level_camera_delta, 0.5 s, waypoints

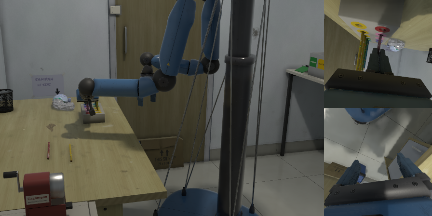R -71 535 1923, 0 100 0, -60 0 -80, 94. L -342 478 1716, -18 49 85, -98 0 -20, 6. Base. Camera 576, 0 28 96, 100 -1 0

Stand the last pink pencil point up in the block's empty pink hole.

R500500500 L500508499500500500516 B500500500
